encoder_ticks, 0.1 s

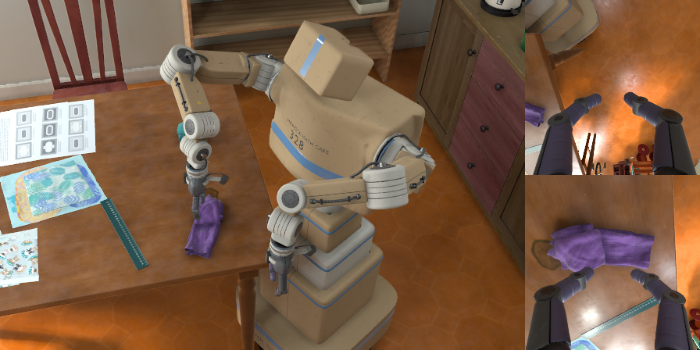R joints 119 18 -116 103 -66 19 134, 401 -165 884, 4 2 -100, 77 64 4, 51, tips 0 -34 146, 0 33 146. L joints 130 18 -127 94 -61 29 44, 449 205 936, 7 -3 -100, 49 87 1, 30, tips 0 24 146, 0 -23 147. Torso joints 418. Base. Camera 1100 829 2265, -48 -50 -72, -73 69 1
3407,2252,729,3224,1296,2260,3575,51,0,-34,146,0,33,146,3527,2258,605,3121,1357,2383,2554,30,0,24,146,0,-23,147,418,0,0,2048

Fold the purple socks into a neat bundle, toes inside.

3446,2342,714,3360,1300,2258,3563,51,0,-34,146,0,33,146,3526,2258,605,3122,1357,2381,2555,30,0,24,146,0,-24,147,418,0,0,2048
